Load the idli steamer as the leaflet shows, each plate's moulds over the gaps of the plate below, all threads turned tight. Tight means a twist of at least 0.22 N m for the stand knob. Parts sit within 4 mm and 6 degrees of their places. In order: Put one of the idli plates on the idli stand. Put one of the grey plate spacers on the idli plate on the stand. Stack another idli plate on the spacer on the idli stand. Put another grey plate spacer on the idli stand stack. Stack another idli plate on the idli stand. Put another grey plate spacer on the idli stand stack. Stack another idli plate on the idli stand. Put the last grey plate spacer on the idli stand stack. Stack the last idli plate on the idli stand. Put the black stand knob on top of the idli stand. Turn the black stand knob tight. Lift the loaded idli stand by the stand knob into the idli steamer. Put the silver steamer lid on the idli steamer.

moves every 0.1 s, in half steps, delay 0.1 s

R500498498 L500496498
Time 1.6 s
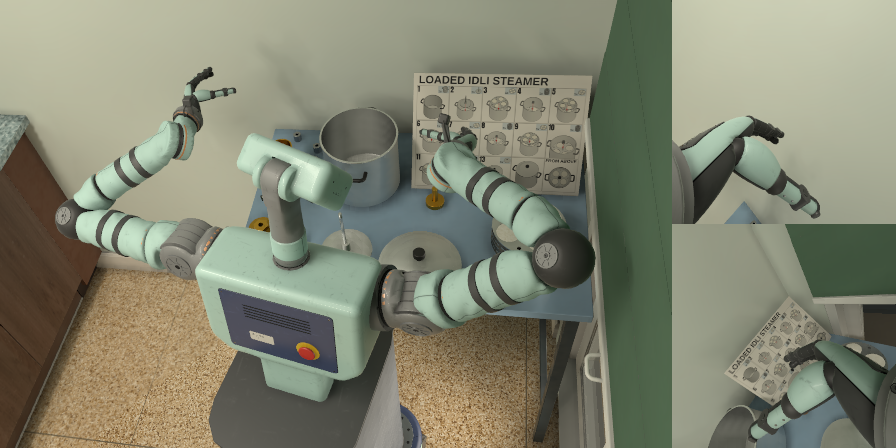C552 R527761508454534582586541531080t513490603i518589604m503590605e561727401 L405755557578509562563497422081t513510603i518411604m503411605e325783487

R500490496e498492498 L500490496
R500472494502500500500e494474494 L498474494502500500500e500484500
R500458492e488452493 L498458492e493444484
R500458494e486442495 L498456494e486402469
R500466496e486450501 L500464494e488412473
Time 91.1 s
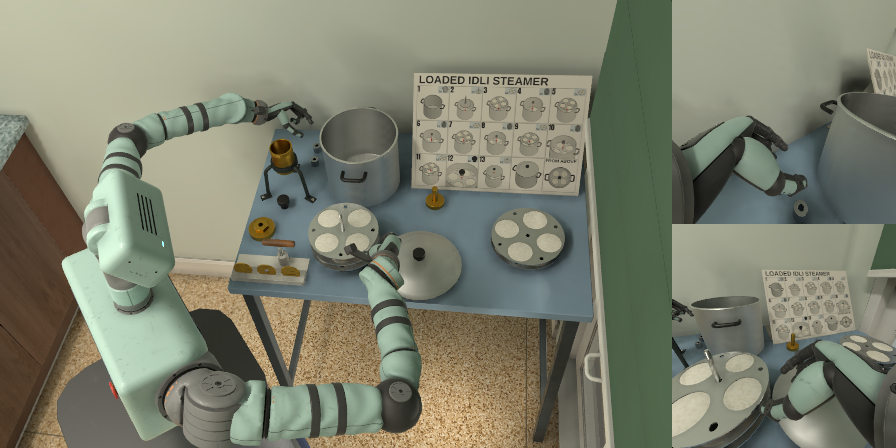C552 R486824484454571553574498567028t512511605i513567605m505537562e493786371 L442830590568565466455501411025t513487605i513435605m505464562e347783538

L496568530500492500500
L495548518498494500500
L498524506500496500500
hold
hold
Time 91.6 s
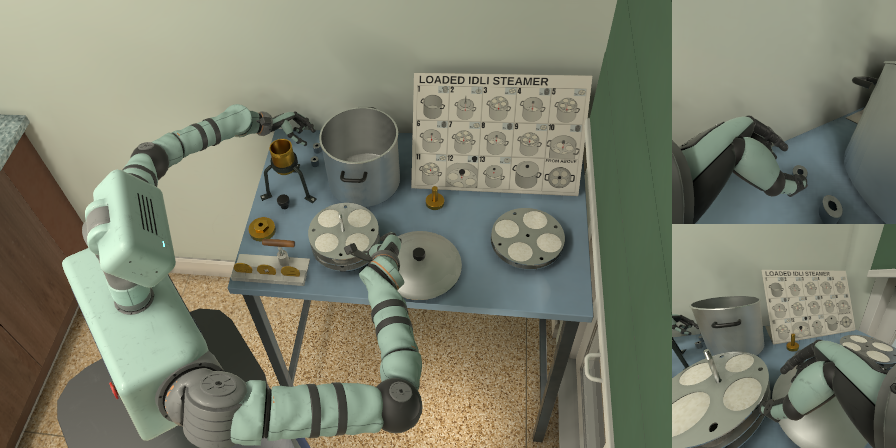C552 R486824484453571553574498567028t512511605i513567605m505537562e493786371 L442841595570564468458500409025t513487605i513435605m505464562e354793535

hold
hold
hold
R500498498
L498496496
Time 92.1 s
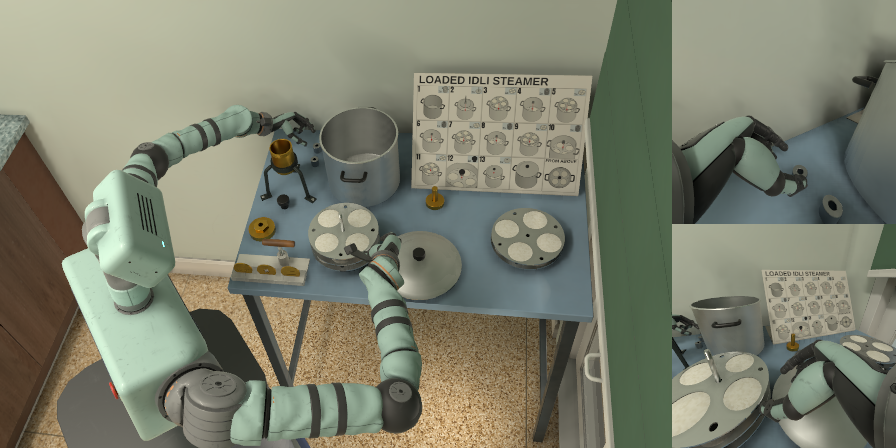C552 R486824484453571553574498567028t512511605i513567605m505537562e493786371 L442841595570565469459500409025t513487605i513435605m505464562e354793535

R500496498
R500496498
hold
hold
L506512494
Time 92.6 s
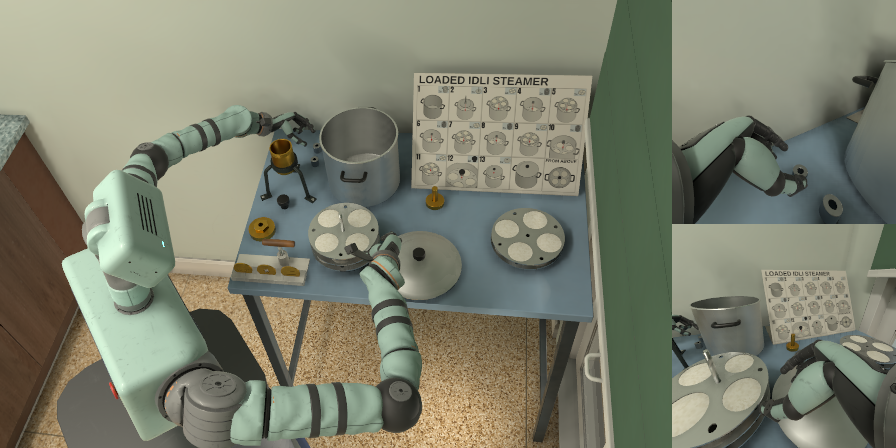C552 R486824485453571553574498567028t512511605i513567605m505537562e493786371 L442841595570565469459500409025t513487605i513435605m505464562e354793535

L513528491t500499500
L513528491t500495500i500505500
L513522491t500498500i500502500
L511518491t500497500i500502500
L510512491t500494499i500505499m500500498
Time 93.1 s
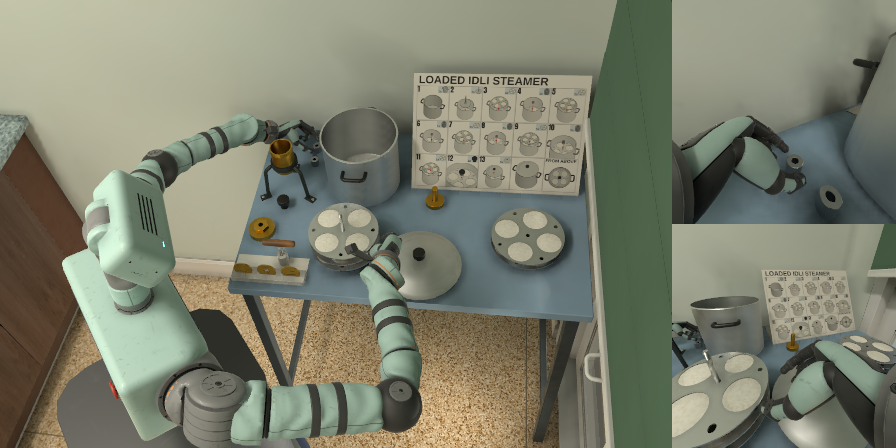C552 R486824485453571553574498567028t512511605i513567605m505537562e493786371 L445849594569565468458500409021t513484605i513437605m505464562e359799533

L506504494t500498500i500502500m500500501
Lt500501500i499500500
Lt500502500i500498500
Lt500498500i500502500
Lt500492500i501509500
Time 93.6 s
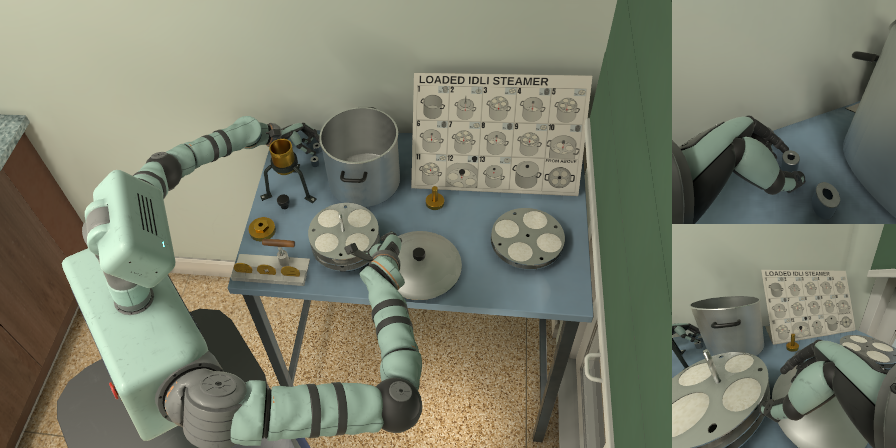C552 R486824485453571553574498567028t512511605i513567605m505537562e493786371 L446850593570565468459500409018t513482604i513439605m505464563e361800533

Lt500497500i500504500
Lt500495499i500505499m500500498
Lt500497500i500503500m500499500
Li500503500
Lt499500500i500501500
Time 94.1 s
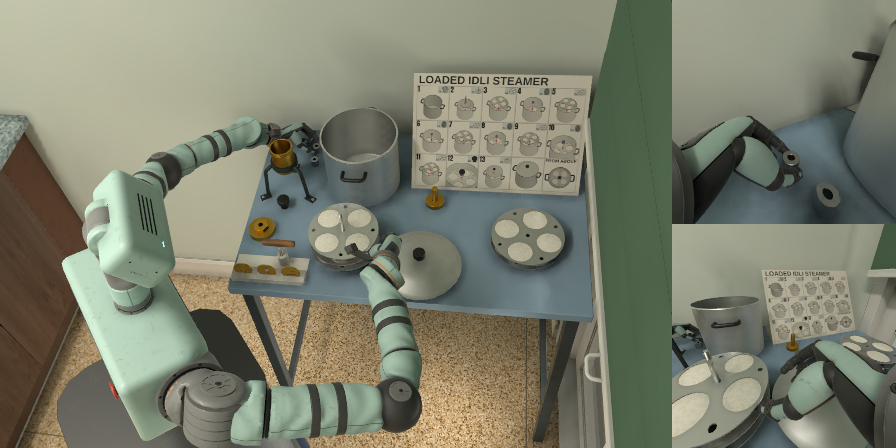C552 R486824485453571553574498567028t512511605i513567605m505537562e493786371 L446850593570565469459500409010t513476604i513446605m505463562e361799533

Lt500497499i500503499m500500498
hold
Lt501494499i501505499m500500497
Lm500500497
Lt500495499
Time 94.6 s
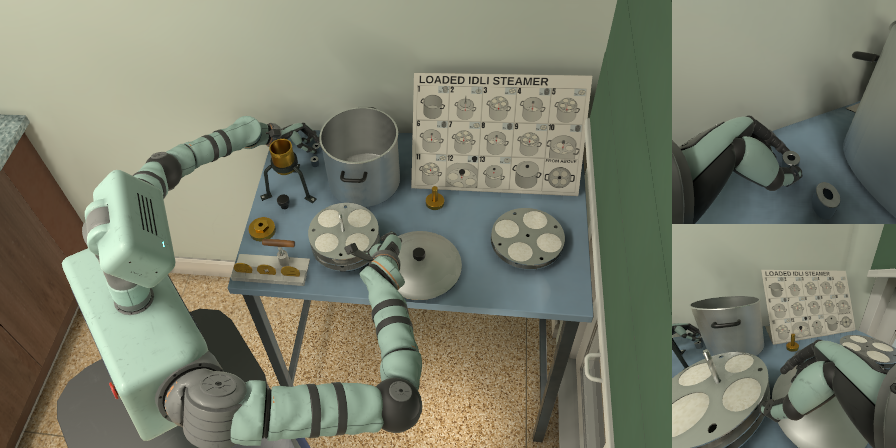C552 R486824485453571553574498567028t512511605i513567605m505537562e493786371 L446850593570565469459500409009t513476604i513446605m506463559e361799533

Lm500500497
hold
hold
hold
hold
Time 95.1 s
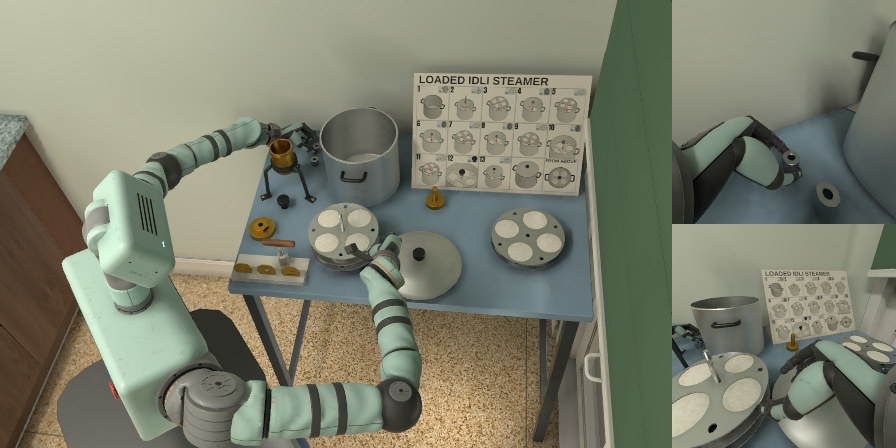C552 R486824485453571553574498567028t512511605i513567605m505537562e493786371 L446850593570565469459500409009t513475604i513446605m506463556e361799533

hold
L500476496
L500456494
L501442488
L503430478e469442520
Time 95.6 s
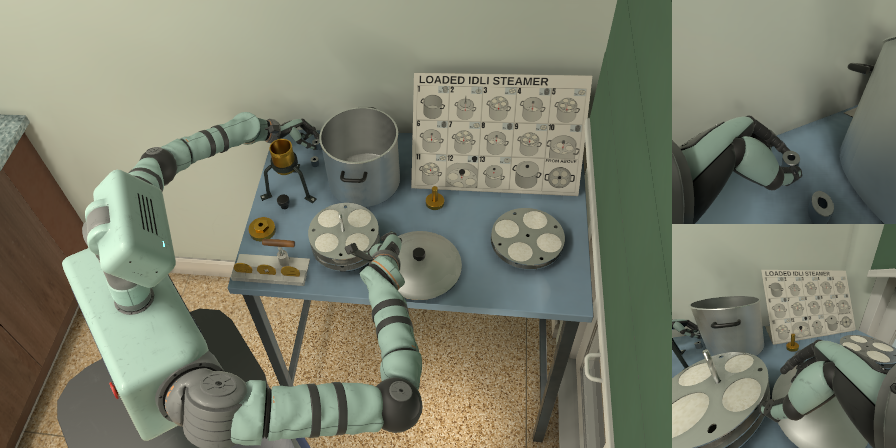C552 R486824485453571553574498567028t512511605i513567605m505537562e493786371 L447843593570565469459500409009t513475604i513446605m506463556e356794535

L506416468e467420522
L508404459
L507400455
L507398455
L509398455
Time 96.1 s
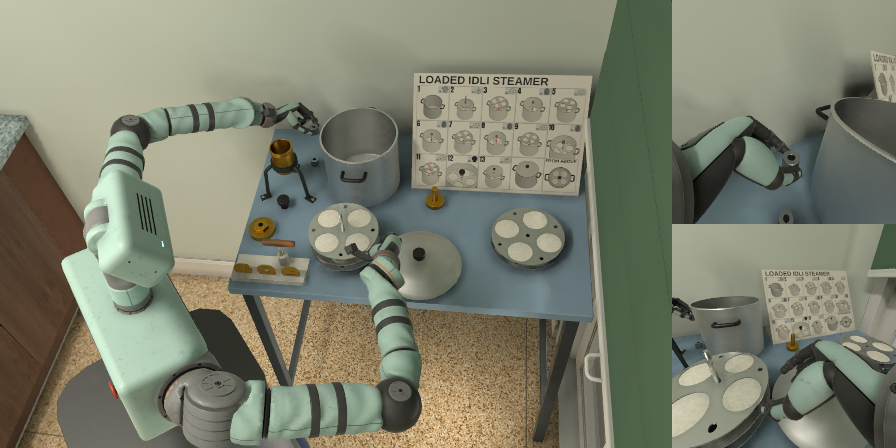C552 R486824485453571553574498567028t512511605i513567605m505537562e492786371 L448819583570565469459500409008t513475604i513446605m506463556e348768540

L509400451
L511406443
L514414431
L517430417
L520446407
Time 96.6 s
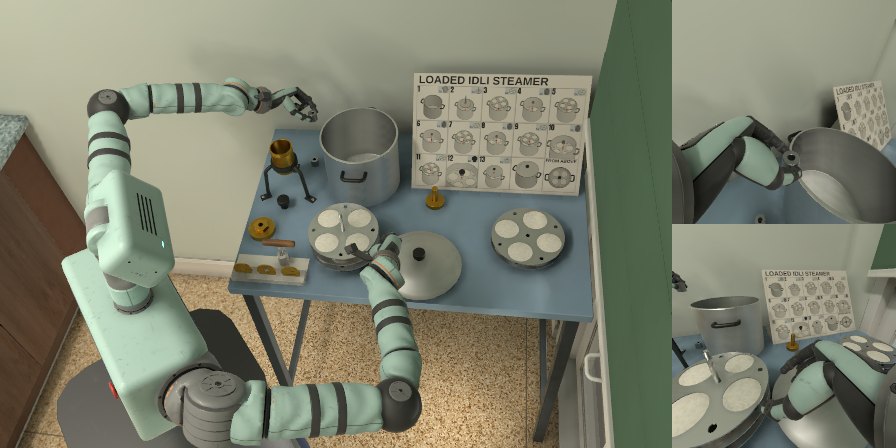C552 R486824485453571553574498567028t512511605i513567605m505537562e492786371 L452796566569565469459500409008t513475604i513446605m506463556e343750537

L522462402
L522478398
L522490395t501496499m500500499
L524500394e530504506
L522510397e537512510
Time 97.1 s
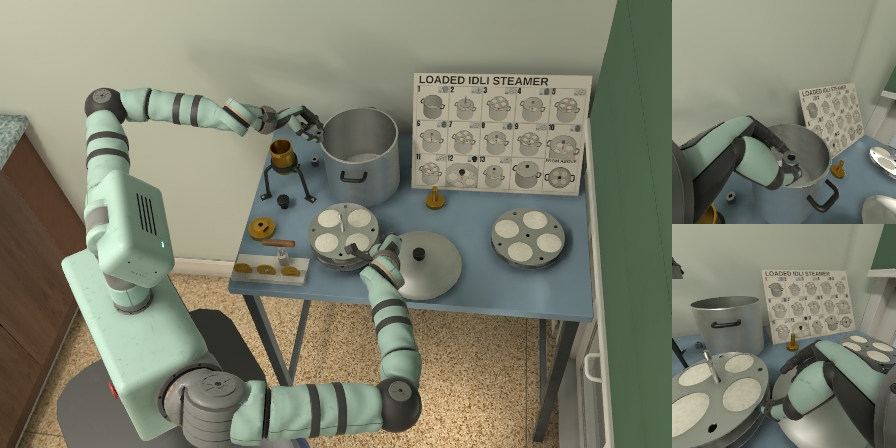C552 R486824485453571553574498567028t512511605i513567605m505537562e493786371 L458791539569565469459501409009t513476604i513446605m506463556e345750538

L522520398e547526511
L520536405e555534511
L519550411e561544510
L517554419
L514558427e554572503
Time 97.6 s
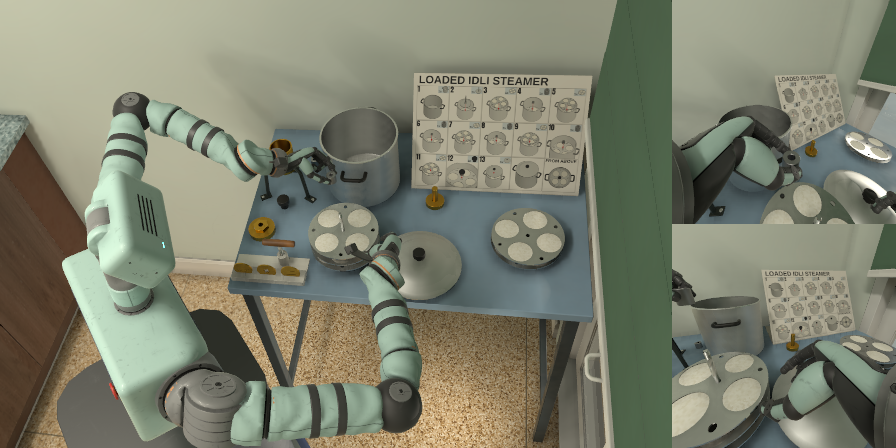C552 R486824485453571553574498567028t512511605i513567605m505537562e493786371 L464803514569565469459500409009t513476604i513446605m506463555e359760540

L510546441e542576497
L506532460e530562494
L501516478e514534497
hold
hold
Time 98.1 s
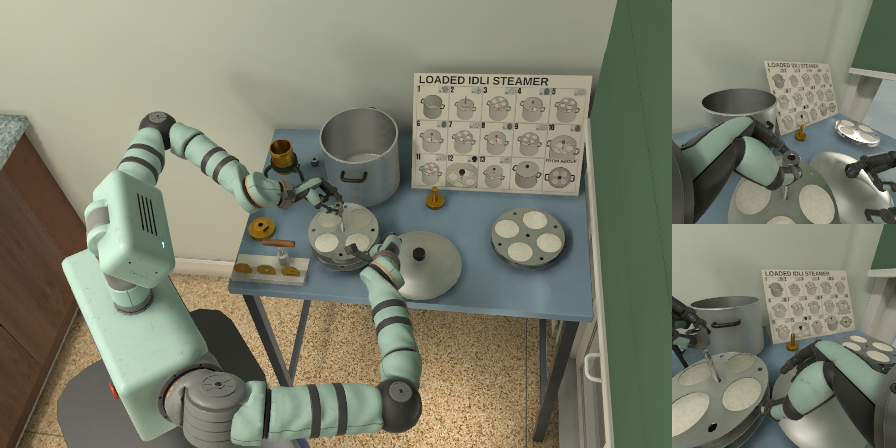C552 R486824485453571553574498567028t512511605i513567605m505537562e493786371 L465811505569565468458500409009t513476604i513446605m506463555e366773540

hold
hold
hold
L500498500
hold
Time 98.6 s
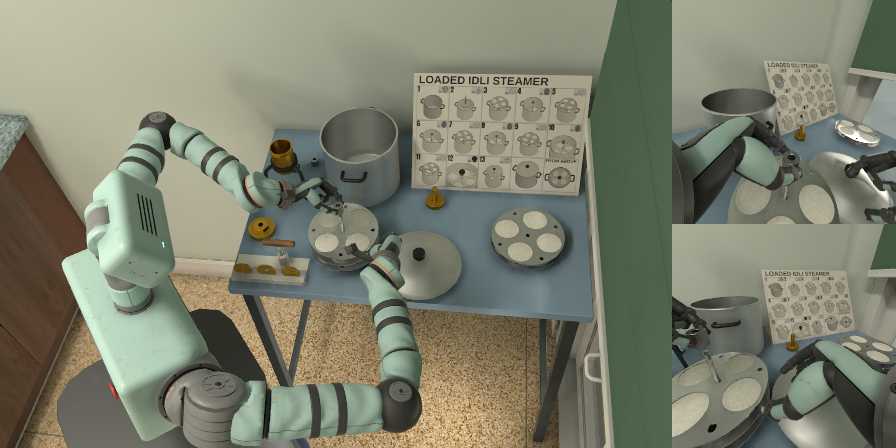C552 R486824484453571553574498567028t512511605i513567605m505537562e493786371 L466811505569565468458500409009t513476604i513446605m506463555e366773540

hold
hold
L498504498
L500510500502500502500e502520498
L500512500e502526496
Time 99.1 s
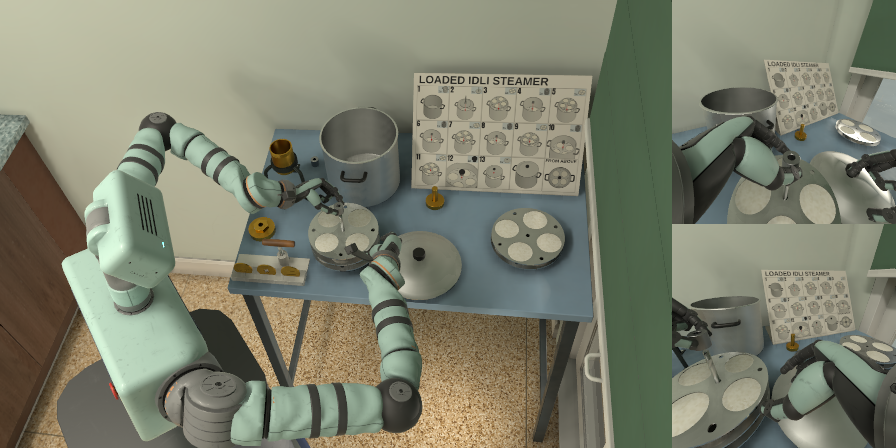C552 R486824484453571553574498567028t512511605i513567605m505537562e493786371 L466812505569565469458500409009t513476604i513446605m506463555e365775539

L498512498e500524496
L498514498e500524496
L498520498e500530494
L498530498e496542492
L498542498e493552488
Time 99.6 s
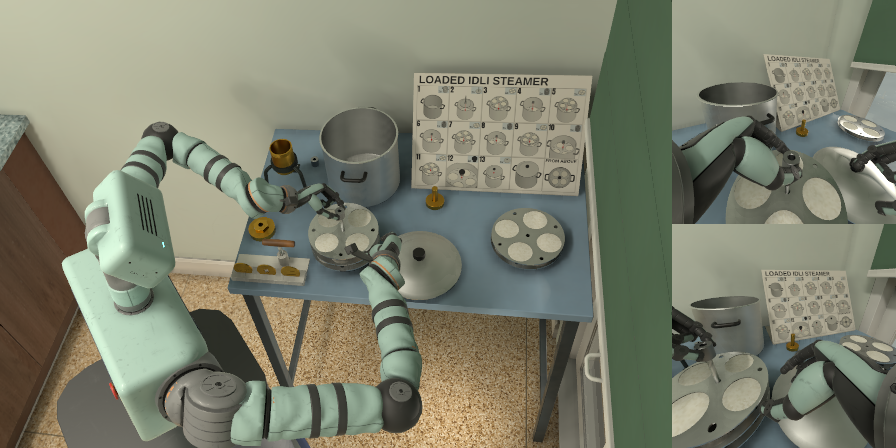C552 R486824484453571553574498567028t512511605i513567605m505537562e493786371 L466819506569566469458500409009t513476604i513446605m506463555e364783538

L500546498e493556484
L500542498e493554482
L498532496e493542486
L498518498t501497499i500503499e495530490
L498506498t500499500i500501500
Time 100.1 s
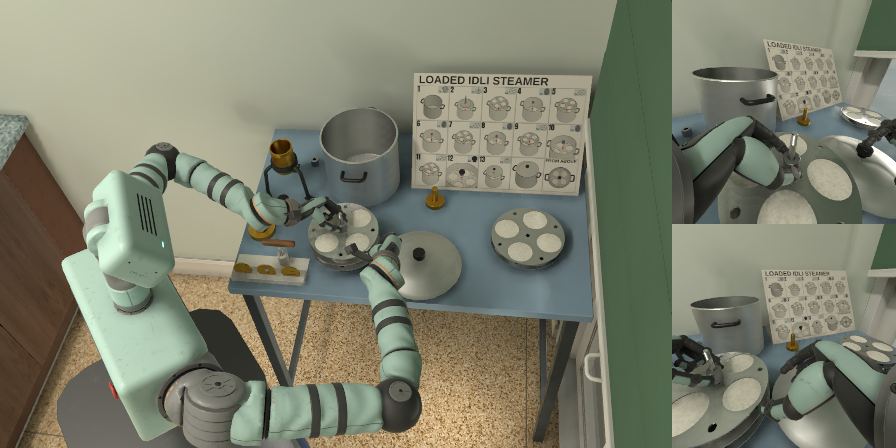C552 R486824484453571553574498567028t512511605i513567605m505537562e493786371 L466829505569566469458500409009t513476604i513446605m506463555e362795535

Lt500501500i500499500
Lt500501500i500499500
Lt500502500i500498500
Lt500503500i500497500
Lt500506500i500494500m500500501
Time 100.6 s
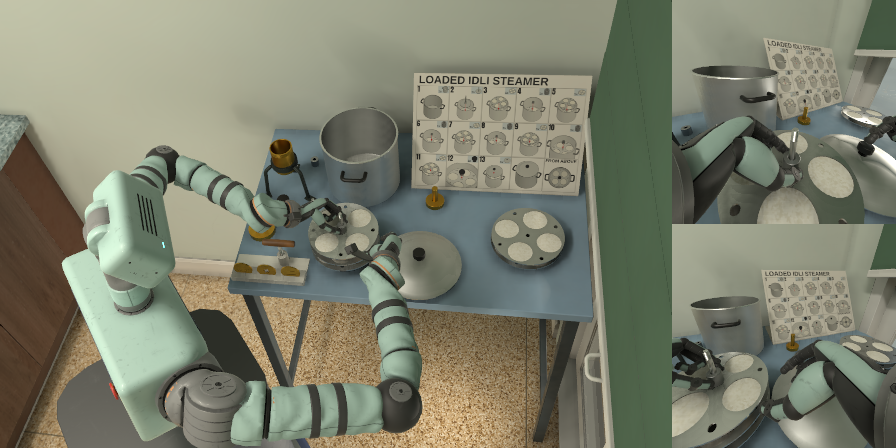C552 R486824484453571553574498567028t512511605i513567605m505537562e493786371 L465829505569566469458500409013t513478604i513444605m506463555e362796534

Lt500506500i500493500m500501504
Lm500500505
Lm500500505
hold
hold
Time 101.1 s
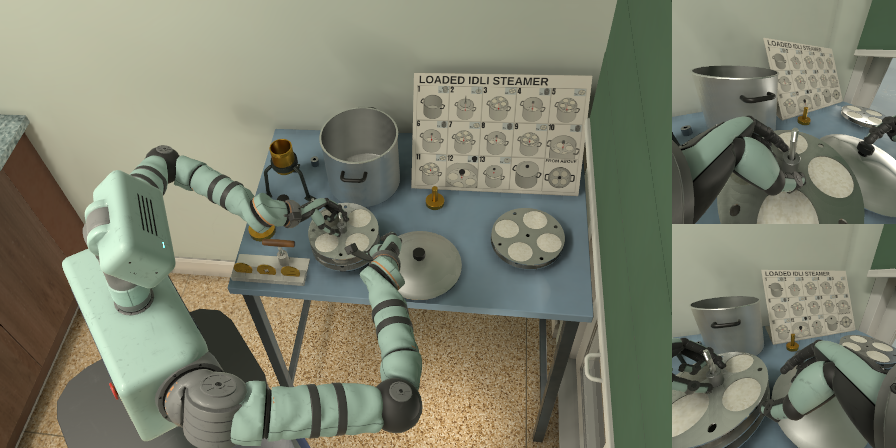C552 R486824484453571553574498567028t512511605i513567605m505537562e493786371 L466829505569566469458500409021t513484604i513437605m506463561e362796535

hold
R502480504498498496500 L488482503m500500501e488500501
R505462510494498494500 L477466509t500501500i500499500e474494504
R507448516492498492500 L473450514500502502500
R507440518491498490500 L475438520502506502500t500503500i500497500
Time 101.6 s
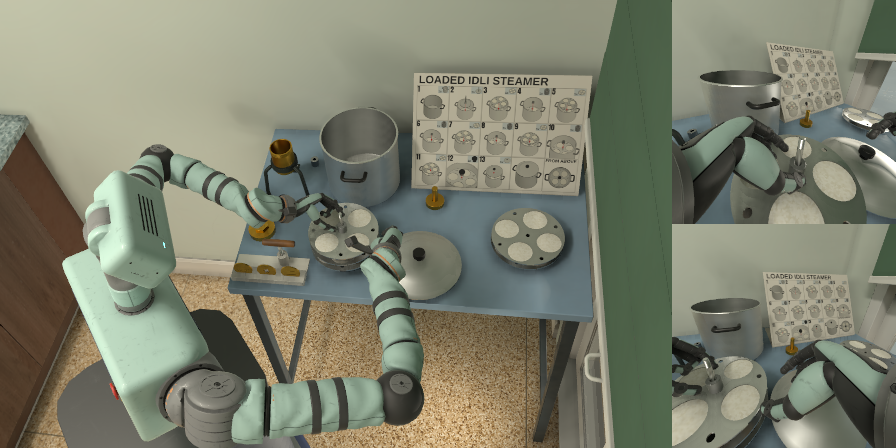C552 R487817487455574550573498568028t512511605i513567605m505537562e494779375 L462823507568566469458500409022t513485604i513436605m506463562e357792536

R507446516491498490500 L476446535506516508500t500504500i500496500
R505462512494498494500 L477458549511526513500
R502478504 L477462555511532513500
L477466555511532513500
R500496496500500500500 L479470549511528511500
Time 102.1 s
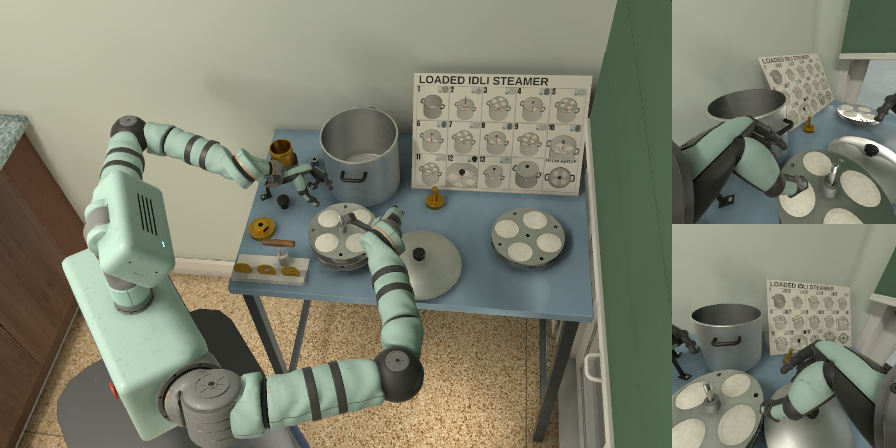C552 R489809490458578546572498569028t513511605i513567605m505537562e494772378 L455812521552575460438502422028t513488604i513432605m506463562e346769539

L484474539509522510500
L491482521504512506500
L496492504
hold
hold
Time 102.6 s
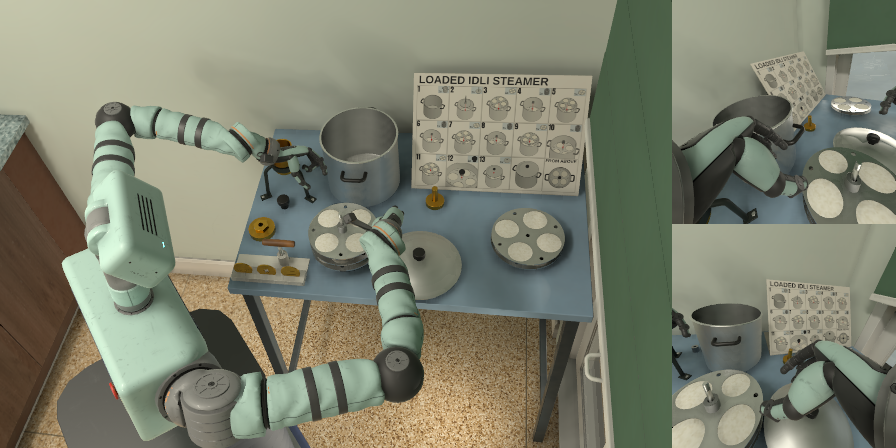C552 R489809489458579545572498569028t513511605i513567605m505537562e494772379 L453809526545579458430502428028t513488604i513432605m506463562e344762539

hold
hold
hold
L500498494
hold
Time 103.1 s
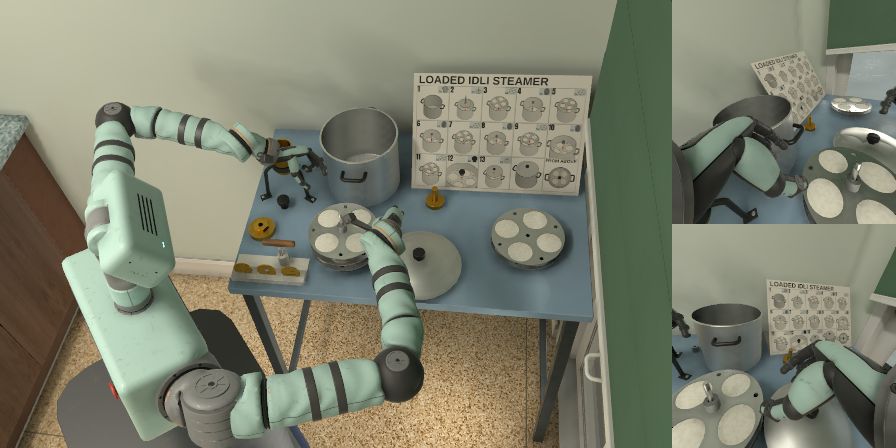C552 R489809489458579546572498569028t513511605i513567605m505537562e494772379 L453809526545579458430502428028t513488604i513432605m506463562e344763539

hold
hold
B501496499
B505484494
B510470489
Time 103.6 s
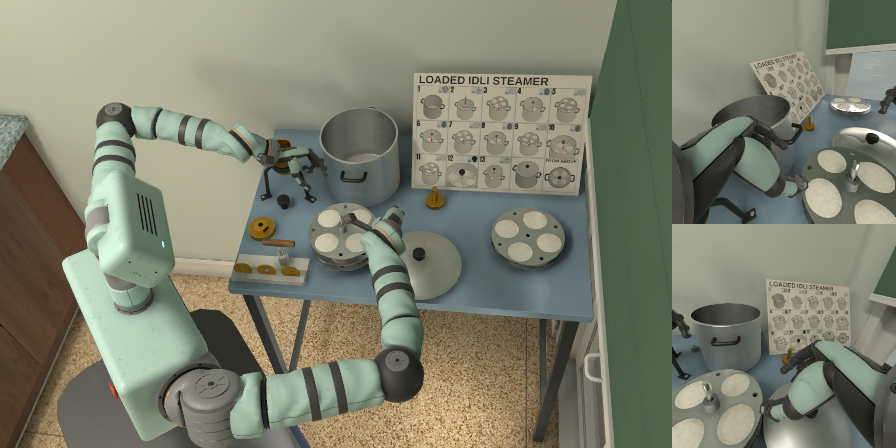C552 R490809488459579545573498569028t513511605i513567605m505537562e496772375 L455810524545578457430502429028t513488604i513432605m506463562e348763537

B513460486
B514460486
B511468489
B506483494
B506494497
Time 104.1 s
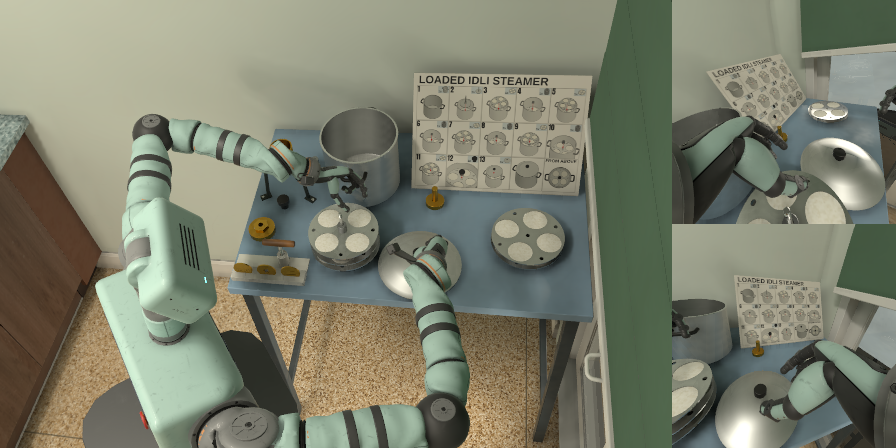C552 R512810467460578548576499566028t513511605i513567605m505537562e509772358 L477809505542580457427502432028t513488604i513432605m506463562e367762526

B514495496
B527490493
B539485490
B548481487
B553478485
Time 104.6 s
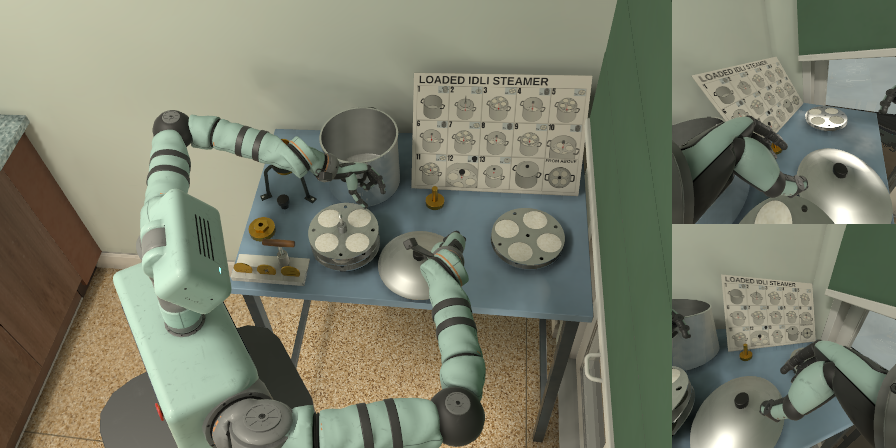C552 R529809468462579549578498563028t513511605i513567605m505537562e525772357 L496809507541579455425502434028t513488604i513432605m506463562e390763529

B554478485
B552479487
B546482488
R492494498500500498500 B536485490
B525490493
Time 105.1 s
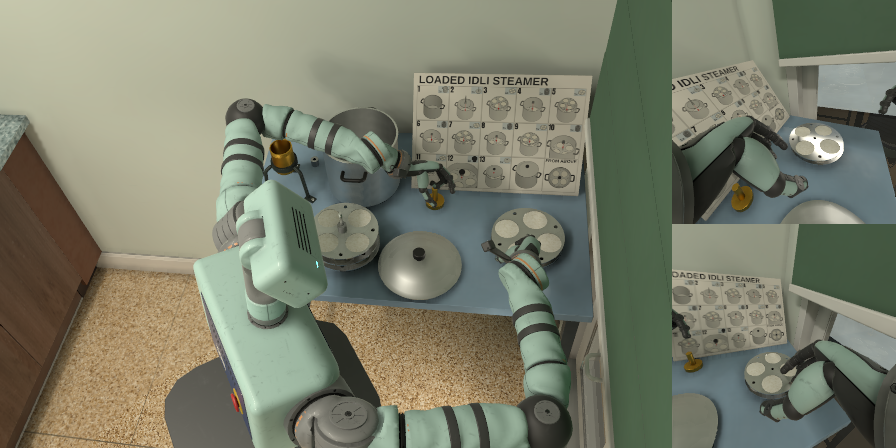C552 R562810464464579550581499559028t513511605i513567605m505537562e552772353 L531810505539579453421501438028t513488604i513432605m506463562e424762532

B513495496
hold
hold
hold
hold
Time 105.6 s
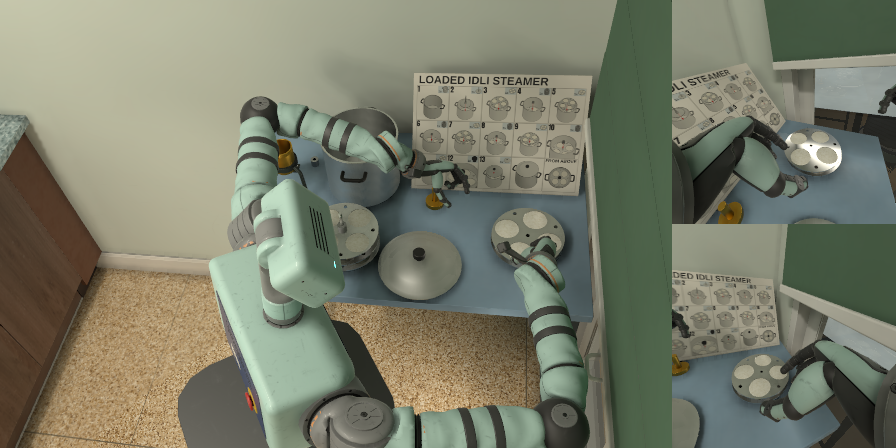C552 R564809463465579551581498559028t513511605i513567605m505537562e555772353 L533809504539579452421502439028t513488604i513432605m506463562e428762532

hold
hold
R498496496
hold
hold
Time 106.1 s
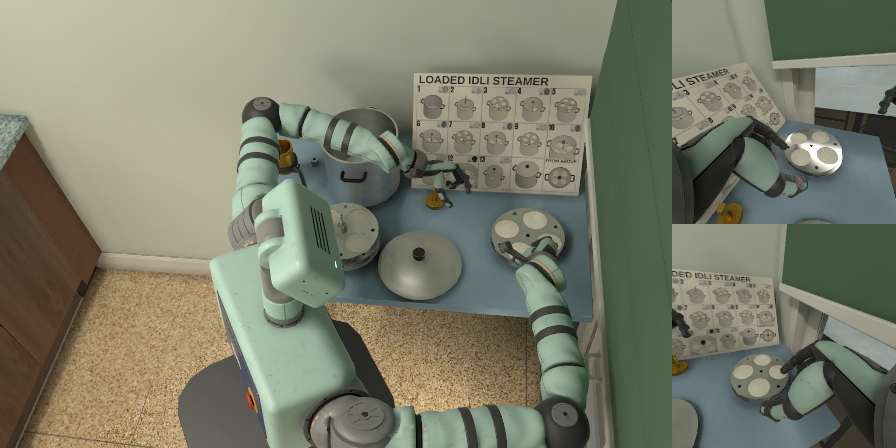C552 R565809463465579551581498559028t513511605i513567605m505537562e555772353 L534809504539579452421502439028t513488604i513432605m506463562e428763532

R508512506500504500500 L512510507500504500500
R523532513500510500500 L529524516500508500500
R533552522500514500500 L546538525500510500500
R540562528500516500500 L554548533500512500500
R544568527500518500500 L558552537500514500500
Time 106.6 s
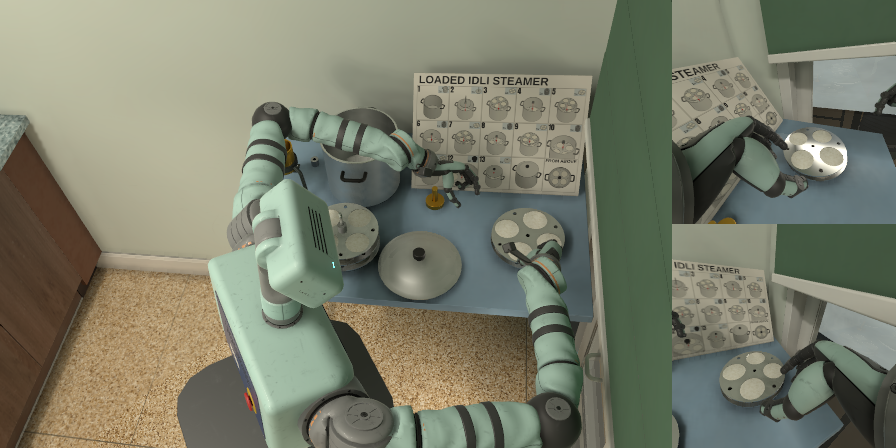C552 R571818467469579553585499552028t513511605i513567605m505537562e554776357 L542816509535579450417501444028t513488604i513432605m506463562e434767532

R546568529502520498500 L560552538500516498500
R544566529502520498500 L563552540502516498500
R540562526500520498500 L563554540502514500500
R529548518500516498500 L560552536502512500500
R521532513500510498500 L554548533502512498500
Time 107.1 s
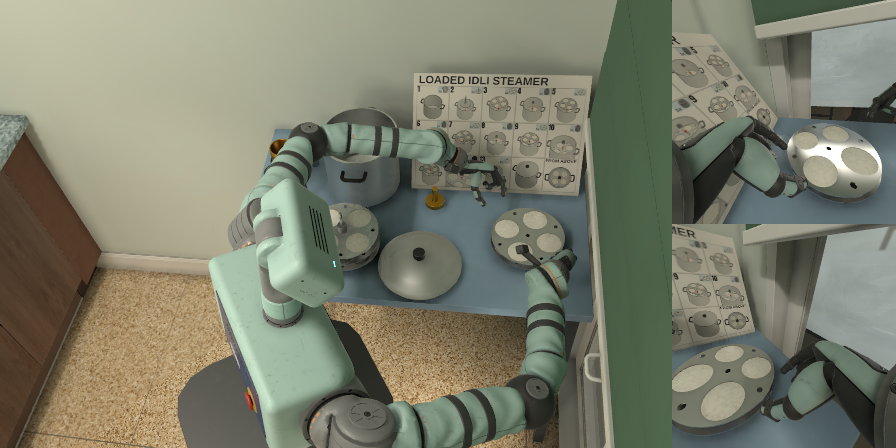C552 R584838476479579558593499536028t513511605i513567605m505537562e547790373 L561834521527579444409501458028t513488604i513432605m506463562e456785526

R510514505 L541538524500510498500
L527526514500506500500
L512512505502502500500
R496496496
hold
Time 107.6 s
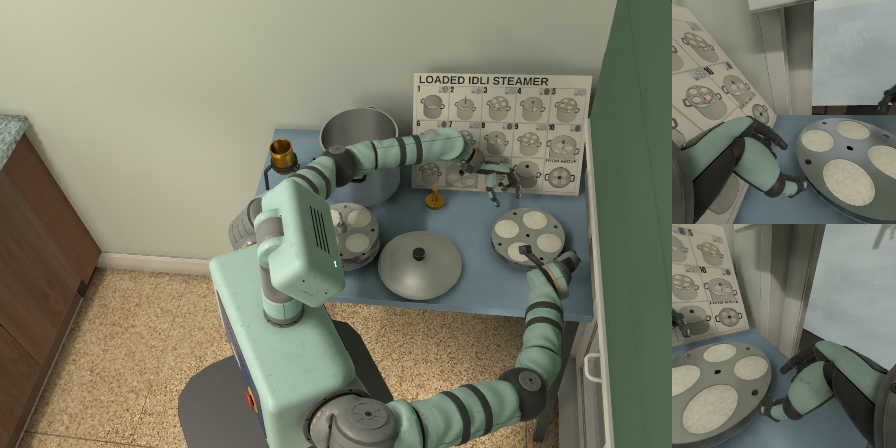C552 R585840477480579558594498534028t513511605i513567605m505537562e546791375 L567840525524579443407502464028t513488604i513432605m506463562e467792519

hold
R496508502 L500506494
R494518506502502502500 L501516488
R494524504 L501522488
R496524504500500500500 L501522490
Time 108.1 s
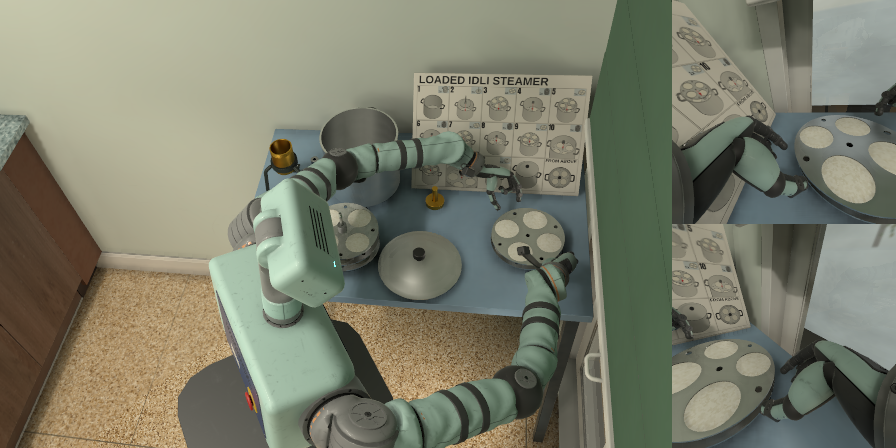C552 R585844479480578559594499533028t513511605i513567605m505537562e544793378 L568844524524579443407502463028t513488604i513432605m506463562e468794517

R496518504 L501518490
R494512502 L499514490
R494506502 L499506490
R494500504 L501500488
R492496504 L501496488
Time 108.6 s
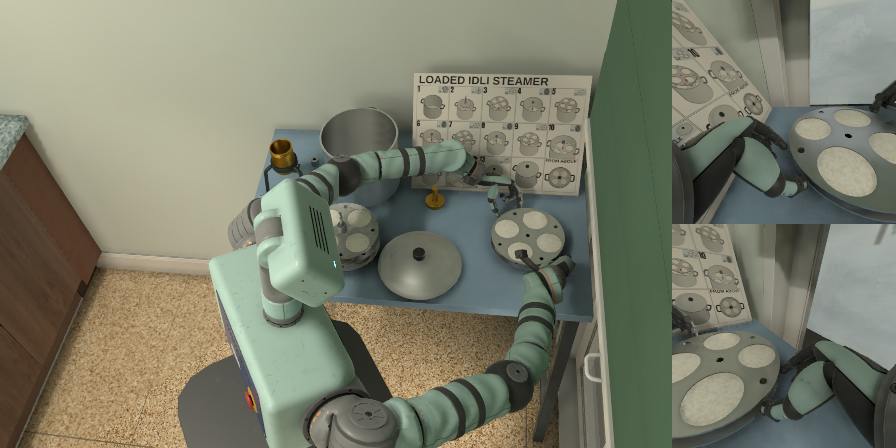C552 R584848481480579558594499534028t512511605i513567605m505537562e541794382 L569848522524579443407502463028t513488604i513432605m506463562e469797515

R494496502 L499496490
R496496502 L500496492
R494496504 L502496492
L502496492
R496498500t502500500
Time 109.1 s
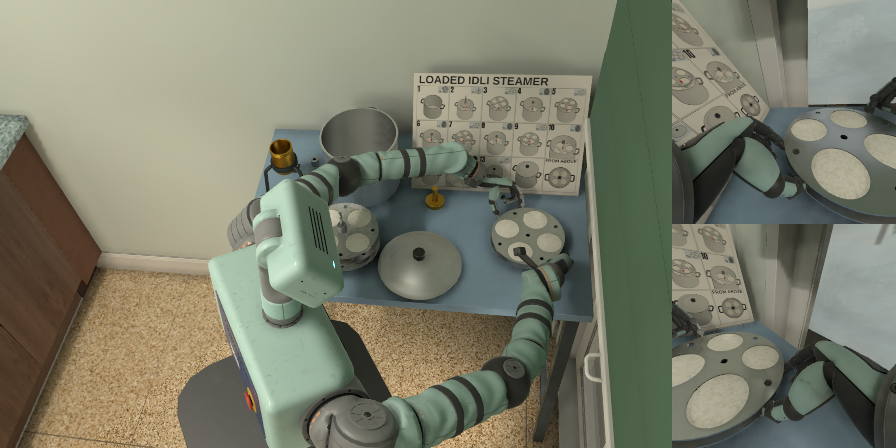C552 R584848482480579558594499534028t511511605i513567605m505537562e541794383 L569848521524579443407502463029t511489604i513432605m506463562e469796515

hold
Rt502500499i500501500
R496496500t503500499 L500496494t502500501i499500500
R496486498 L500488494t503500501
R494476498e508486496 L498476494
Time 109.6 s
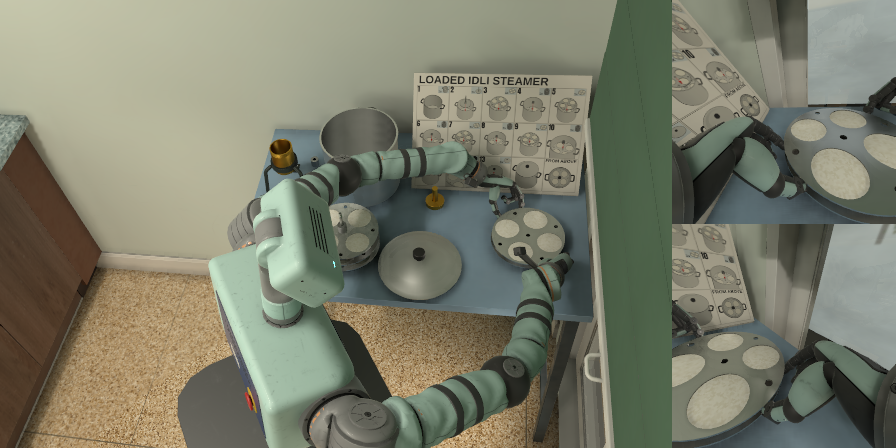C552 R584847482480579558594499534029t513511604i512568605m505537562e541794383 L569848521524579443407502463029t512490605i512432605m506463562e469796516

R492466494 L496466492t503499500
R489458491t501500501i500499500 L491458490i501501500
R485446489i501499500 L485444487
R481434485500498500500t501501501 L479432483500498500500
R477424483500496500500i501498500 L477424479i501501500e470446532
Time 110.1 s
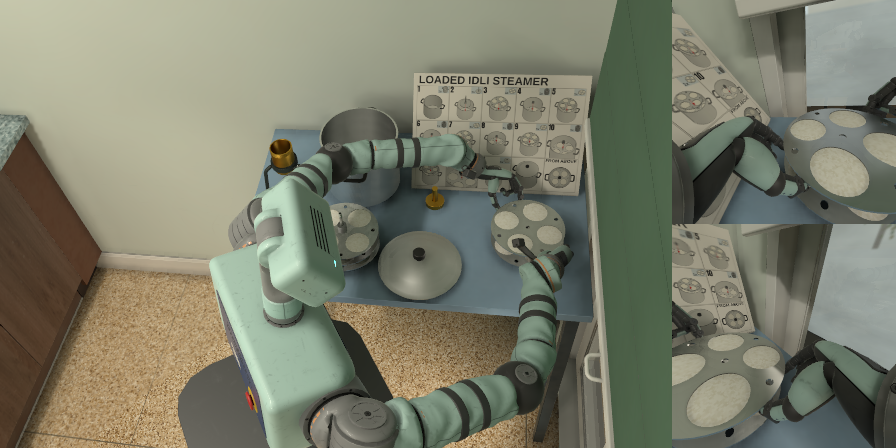C552 R582835480480579558594498534029t513510604i513568605m505537562e546789376 L566835519525579444407502462029t513489605i512432605m506463562e462789522

R475418481 L475418479500498500500
R475416479500496500500e520456471 L473416478t501499500
R473418478e518454473 L470418476498498500500
R464430472500496500500t500501500e516464467 L462428468
R454442463 L450442461500498500500
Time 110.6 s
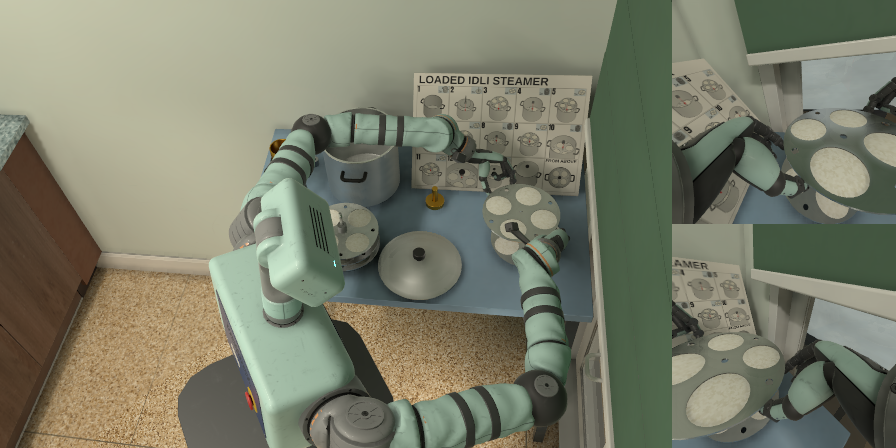C552 R574815475479579558593498537028t513511605i513568605m505537562e552778366 L558815513526579444408502460029t513489605i513433605m506463562e452772530

R443460455500496502500 L439462452t501498499
R435478450 L435478446500498500500
R431490448500496500500 L433490446
R433496448500496500500 L431494446500498502500
R435498452e502502464 L433496448
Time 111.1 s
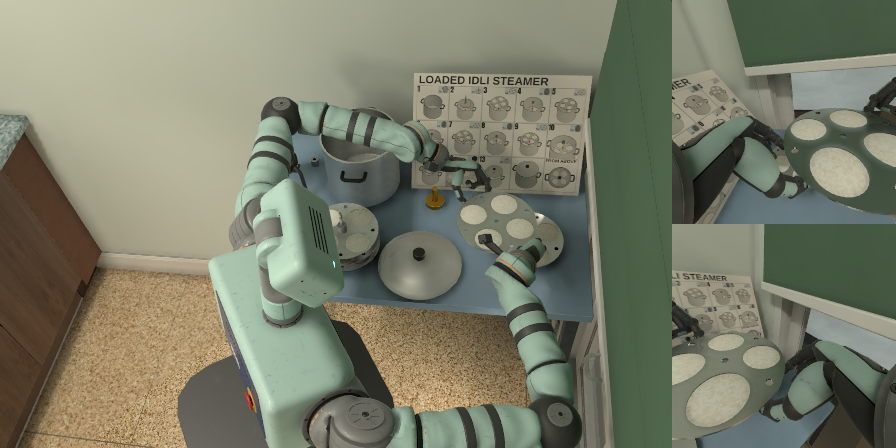C552 R558810462478579558592498539028t513511605i513567605m505537562e554778353 L541809500528579445409502458028t513488604i513433605m506463562e436762532

R441498455500496502500e502498468 L439498452
R452498463 L452498461498500500500
R466498472 L466498472t501500501
R481498485 L483498485500500500500
Rt500500499 Lt501500501
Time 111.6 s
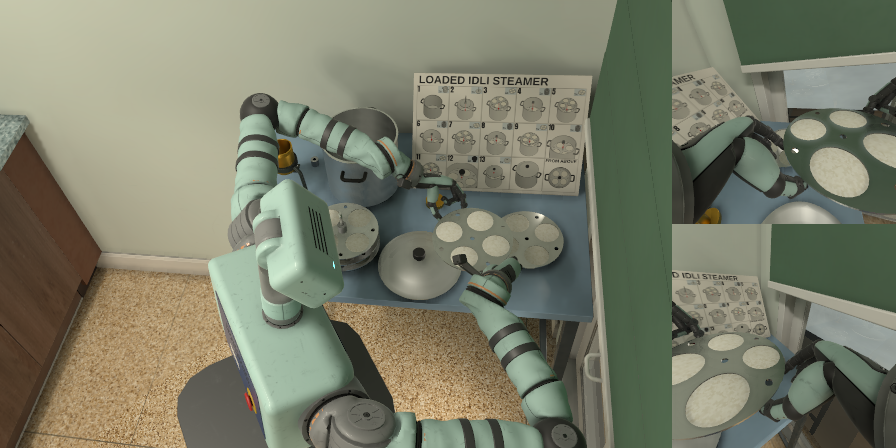C552 R547810454477578558592498540028t513511605i513567605m505537562e554778347 L529809492528579445410502457028t513489604i513433605m506463562e428760532

L500498496
hold
hold
hold
Rt500500501 B499500501
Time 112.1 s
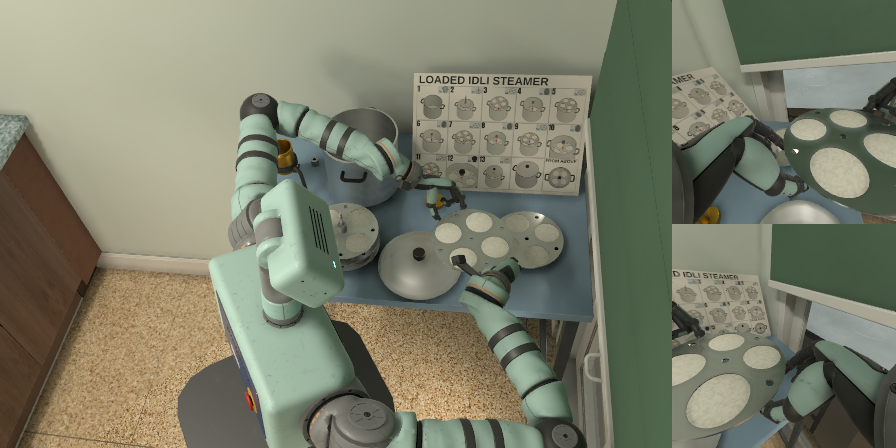C552 R547810454476578557592498540028t513511604i513567605m505537562e554778347 L529810491528579445410502457029t513489605i513433605m506463562e428760532

B498501503
B497503505
Ri501500500 B496504507
Lt501499499 B495504509
B494505511
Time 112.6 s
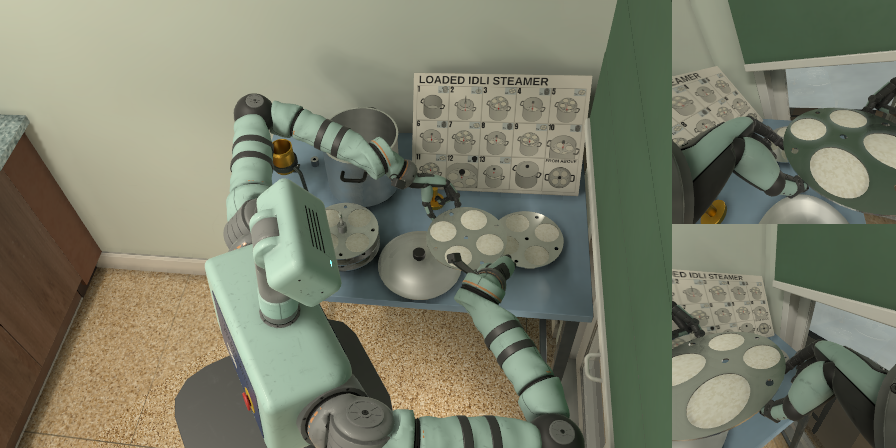C552 R543810457475578557591498542028t512511605i513568605m505537562e553778350 L525810494529579445411502455029t513489605i513433605m506463562e423760532

B493505512
B492506513
B492506514
B492506514
Ri500499501 B492506513
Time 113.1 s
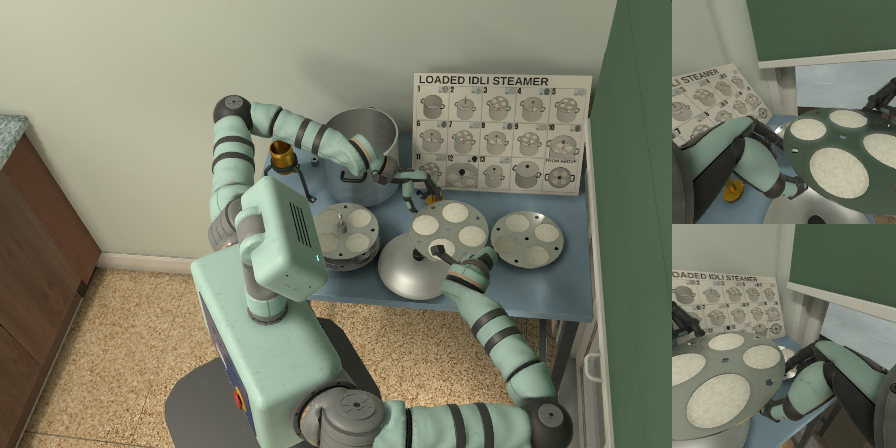C552 R535810463472578555588498547028t512511605i513568605m505537562e550778357 L515810499532579447413502451028t513489604i513433605m506463562e411760532

Li500500501 B493506512
Lt502499501 B493505512
Ri500499500 B494505511
B495504509
Rt501500499 Li500501499 B496503507
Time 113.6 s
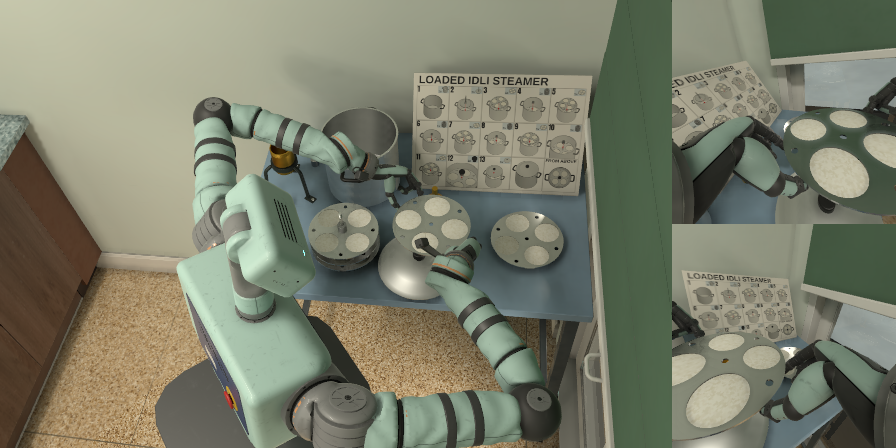C552 R527810468470578554586498550028t512511605i512568606m505537562e547778363 L506810504534579448415502447029t513489605i513432606m506463562e401760532

Ri501499499 B497502505
Lt501499500 B498502503
Rt501500500
B499501502
B498501504
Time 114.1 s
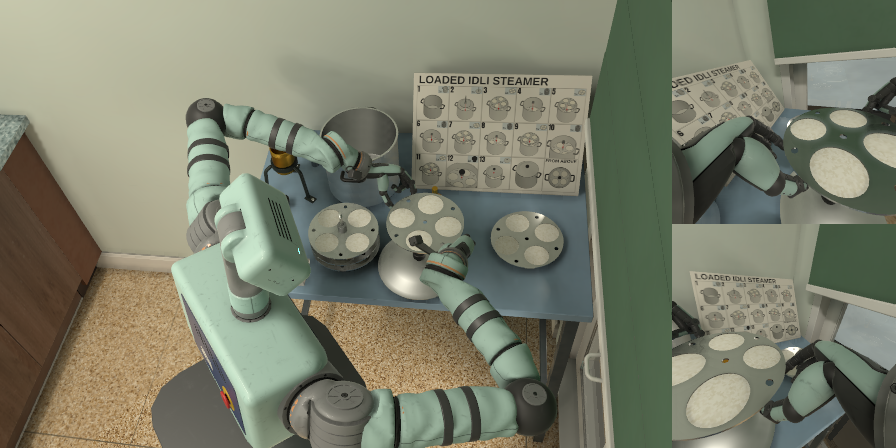C552 R525810470469578554586499552028t513511604i513567605m505537562e546778365 L503810505535579449416502446028t513489605i513433605m506463562e398760532

B497502505
B496503507
Li500499500 B495504509
Ri500500501 B494505511
Rt500500501 B493505512
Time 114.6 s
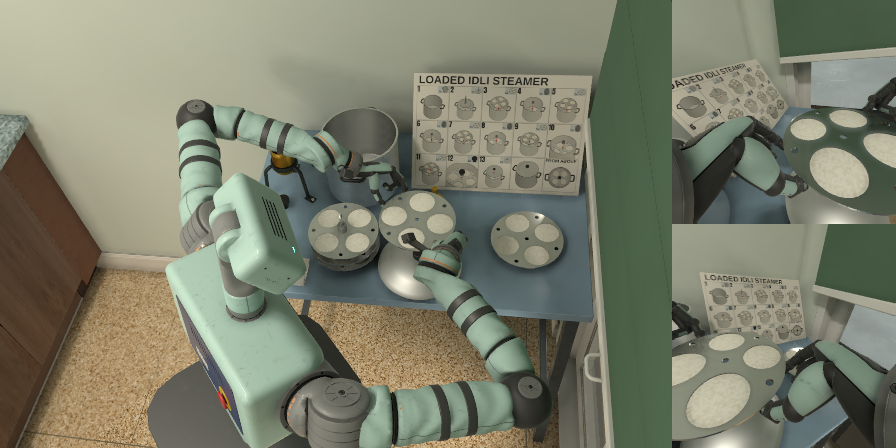C552 R520810473467578553584498554028t513511604i513568605m505537562e544778369 L497810507536579450418502443029t513489605i512432605m506463562e391760531

B492506513
Lt502499499 B492506513
Li501501500 B492506513
Rt501501500i501499499 B492506514
B492506514
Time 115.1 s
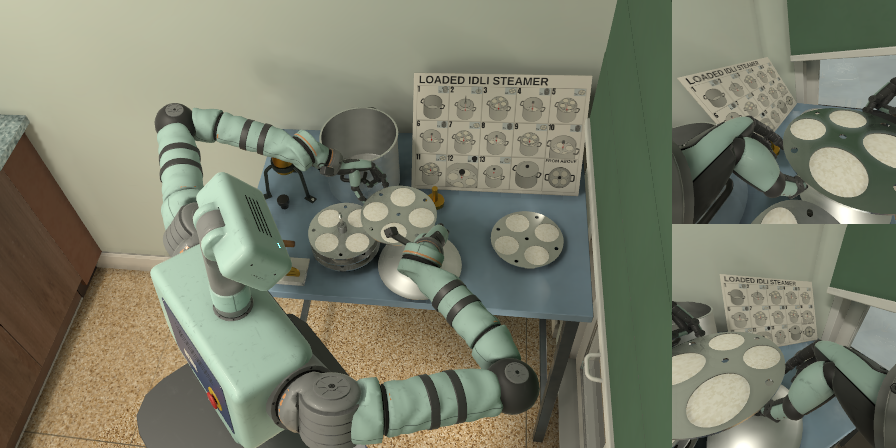C552 R510810478465578551581498558029t513511605i513568606m505537562e540778375 L486810511539579452421502439028t513488604i513432605m506463562e378760530

Lt501500500 B493506512
B494505511
Lt501500501 B494505511
B495504509
Li499501501 B496503507
